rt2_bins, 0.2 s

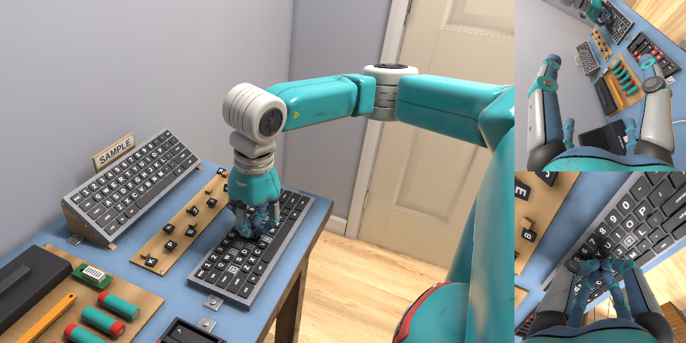R 414 -224 37, -1 0 -100, -100 4 1, 8, tips 0 -11 122, 11 0 122, 0 11 122, -10 0 122. L 438 201 261, 27 -80 -53, -94 -12 -31, 126, tips 0 73 123, 73 0 123, 0 -73 123, -73 0 123. Base. Camera 190 218 501, 36 -73 -58, -89 -45 2

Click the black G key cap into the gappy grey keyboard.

0 146 113 138 128 128 101 229 128 130 128 126 128 128 128 126 128 129 128 128 128 128 128 128 128 128 0 128 128 128 128 128 128 128 128 128 128 128 128 128 128 128
